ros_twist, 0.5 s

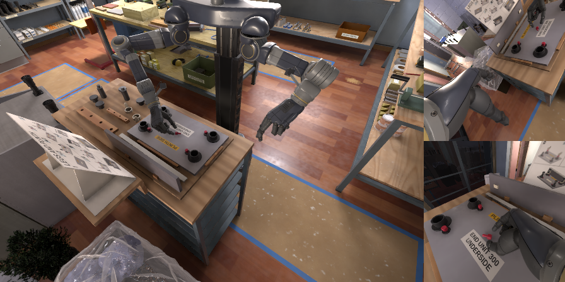R 493 -8 918, -21 58 -79, 94 33 0, 15, tips 15 26 124, 15 68 126, 7 43 74, -10 40 66, -21 39 60. L 449 440 1068, 0 0 -100, -79 62 0, 96, tips 15 12 123, 23 -106 124, 6 -106 125, -10 -40 66, -22 -39 60. Base. Camera 1001 509 1605, -57 -34 -75, -48 88 -4

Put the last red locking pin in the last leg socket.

right_twist: {linear: {x: -0.002, y: 0.018, z: -0.028}, angular: {x: -0.01, y: 0.01, z: 0.06}}
right_gripper: {position: 0.015}
right_thumb: {thumb_x: 0.000, thumb_y: 0.000, thumb_z: 0.000}
right_index: {index_x: 0.000, index_y: 0.000, index_z: 0.000}
right_middle: {middle_x: 0.000, middle_y: 0.000, middle_z: 0.000}
right_ring: {ring_x: 0.000, ring_y: 0.000, ring_z: 0.000}
right_little: {little_x: 0.000, little_y: 0.000, little_z: 0.000}
left_twist: {linear: {x: 0.000, y: 0.001, z: 0.000}, angular: {x: 0.00, y: 0.00, z: 0.00}}
left_gripper: {position: 0.096}
left_thumb: {thumb_x: 0.000, thumb_y: 0.000, thumb_z: 0.000}
left_index: {index_x: 0.000, index_y: 0.000, index_z: 0.000}
left_middle: {middle_x: 0.000, middle_y: 0.000, middle_z: 0.000}
left_ring: {ring_x: 0.000, ring_y: 0.000, ring_z: 0.000}
left_little: {little_x: 0.000, little_y: 0.000, little_z: 0.000}
cmd_vel: {linear: {x: 0.000, y: 0.000}, angular: {z: 0.000}}
